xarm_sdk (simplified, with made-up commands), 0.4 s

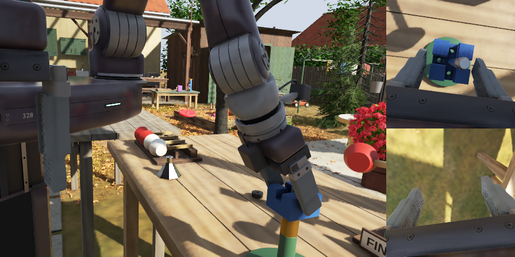R 317 -249 261, 0 0 -100, 39 92 0, 94. L 479 113 162, 32 40 -86, 76 -64 -1, 74. Base. Camera 536 -349 349, -45 87 -21, 89 46 5
right.set_servo_cartesian([317.0, -249.1, 261.4, -180.0, -0.1, 157.0])
right.set_gripper_position(850)
left.set_servo_cartesian([478.7, 112.8, 162.1, -179.0, -30.7, 49.4])
left.set_gripper_position(666)
base.move(0.0, 0.0, 0.0)

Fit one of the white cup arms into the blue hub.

right.set_servo_cartesian([316.9, -249.1, 261.5, -180.0, -0.1, 157.0])
left.set_servo_cartesian([447.7, 99.8, 192.4, -179.1, -30.2, 56.8])
